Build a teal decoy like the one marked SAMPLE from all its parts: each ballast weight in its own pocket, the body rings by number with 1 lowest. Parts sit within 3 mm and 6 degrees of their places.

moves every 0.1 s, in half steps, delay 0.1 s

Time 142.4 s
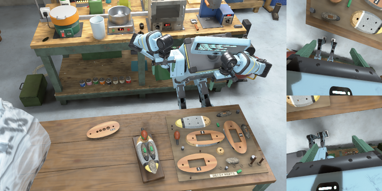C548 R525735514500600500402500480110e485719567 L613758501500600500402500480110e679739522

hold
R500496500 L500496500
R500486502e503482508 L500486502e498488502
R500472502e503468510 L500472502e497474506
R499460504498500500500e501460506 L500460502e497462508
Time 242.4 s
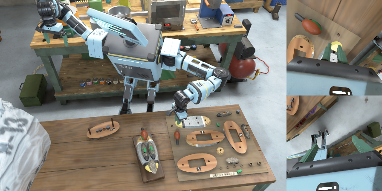C548 R369697536500600500404500527110e360679603 L542793460499600500470500595020e607742500

L484520498
L496512499
hold
hold
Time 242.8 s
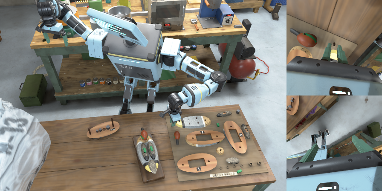C548 R369697536500600500404500527110e360679603 L538796459499600499473500596020e605742499

hold
hold
L502510502
L502520502500500502500
L502522502
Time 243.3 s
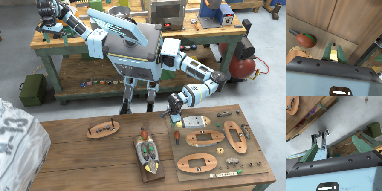C548 R369697536500600500404500527110e360679603 L538798459499600499473500596020e606743499

L500518500
L500512500
hold
hold
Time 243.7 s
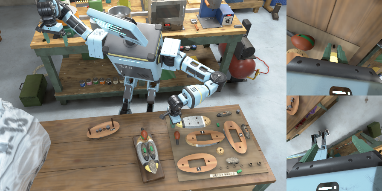C548 R369697536500600500404500527110e360679603 L538801459498600499473500596020e606744499

L500500500500500500480
hold
hold
hold
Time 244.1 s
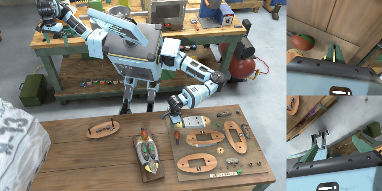C548 R369697536500600500404500527110e360679603 L538801459498600499473500596007e606744499

hold
hold
L500484500
L504470501500502500500
L527464510500506500500
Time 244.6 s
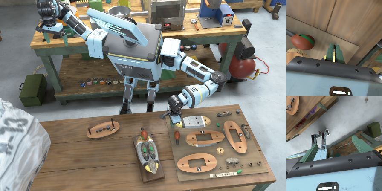C548 R369697536500600500404500527110e360679603 L538800459498600499473500596007e606743499

L553468524500510500500
L574476533500514500500
L586488538500516498500
L586498538500514498500
